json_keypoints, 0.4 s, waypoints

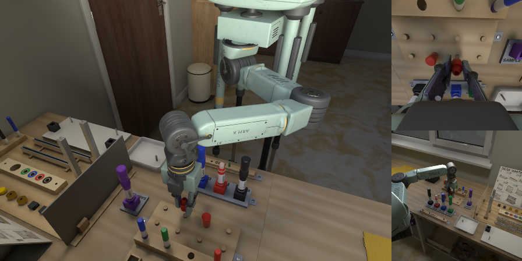R 738 113 813, 0 0 -100, 23 -97 0, 23. Base. Camera 1020 357 1355, -64 -46 -62, -57 82 -2
{"arm": {"points": [738.2, 112.8, 933.2, 733.0, 133.9, 813.2, 742.8, 91.9, 813.2]}, "base": [0.0, 0.0, 0.000]}

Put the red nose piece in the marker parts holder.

{"arm": {"points": [738.1, 111.8, 890.1, 732.0, 139.5, 770.2, 743.7, 84.5, 770.0]}}
